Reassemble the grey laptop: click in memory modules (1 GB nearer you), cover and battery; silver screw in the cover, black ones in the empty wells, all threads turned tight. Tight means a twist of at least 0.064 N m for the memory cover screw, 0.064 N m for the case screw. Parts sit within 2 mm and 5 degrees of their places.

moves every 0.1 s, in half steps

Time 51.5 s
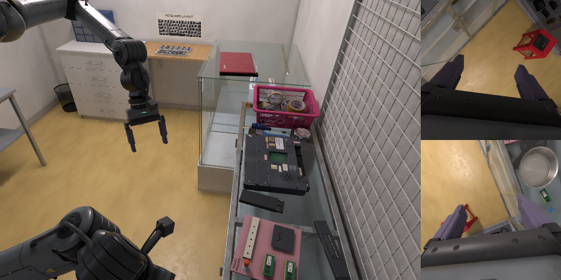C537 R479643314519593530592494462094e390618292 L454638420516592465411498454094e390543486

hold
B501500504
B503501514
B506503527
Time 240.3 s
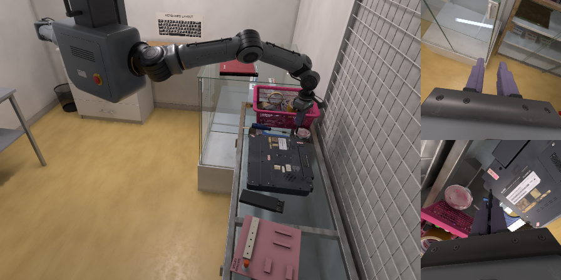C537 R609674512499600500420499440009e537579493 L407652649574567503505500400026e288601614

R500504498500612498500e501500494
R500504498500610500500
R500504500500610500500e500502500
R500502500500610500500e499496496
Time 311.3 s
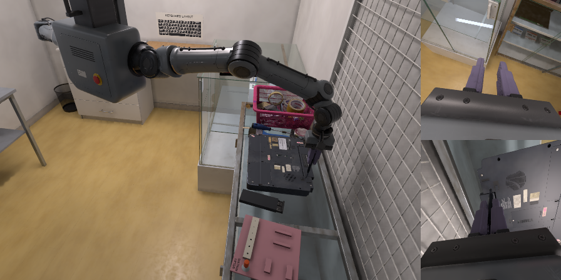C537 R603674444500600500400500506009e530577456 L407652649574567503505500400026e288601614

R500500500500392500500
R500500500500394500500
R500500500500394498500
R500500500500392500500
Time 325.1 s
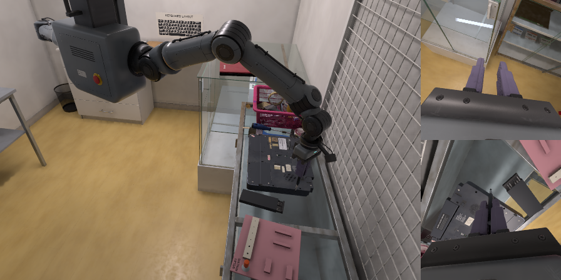C537 R586668423500600500422500437009e517560445 L407652649574567503505500400026e288601614

R548500546502476500500
R538502536500482500500
R521502520
hold
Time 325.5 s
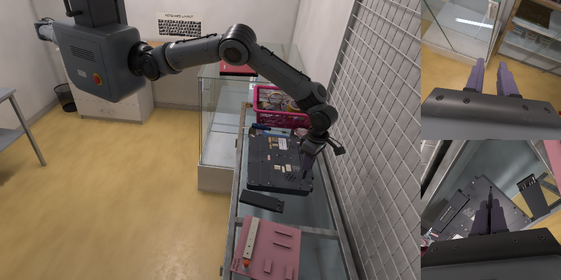C537 R593668429500600500429500429009e522564450 L407652649574567503505500400026e288601614

hold
R500498500
hold
hold
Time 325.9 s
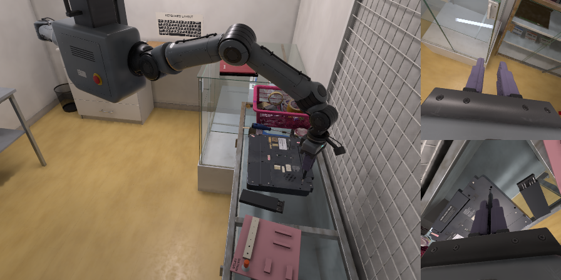C537 R593668429500600500429500429009e522564450 L407652649574567503504500400026e288601614

hold
hold
hold
hold
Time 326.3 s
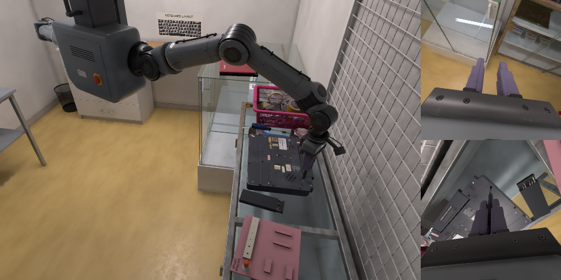C537 R593668429500600500429500429009e522564450 L407652649574567503505500400026e288601614

hold
R498510500
R496520499
R496522499
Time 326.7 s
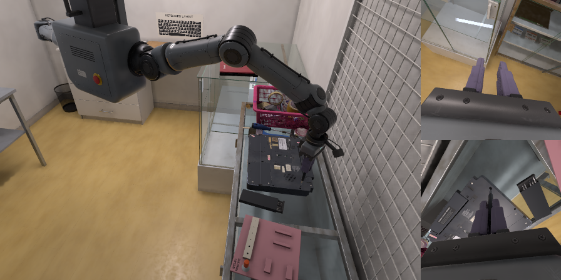C537 R593670429500600500429500429009e522565450 L407652649574567503505500400026e288601614

R498516500
R500510500
R500506498
R499502496
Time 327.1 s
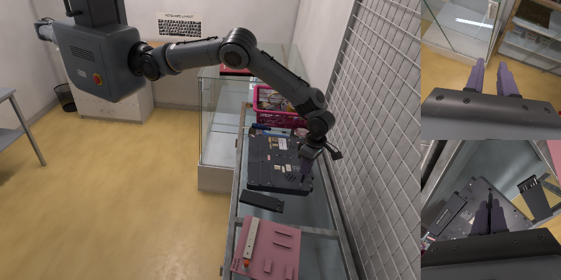C537 R592673429500600500429500429009e523567449 L407652649574567503505500400026e288601614

hold
hold
hold
R502498501
R505498503
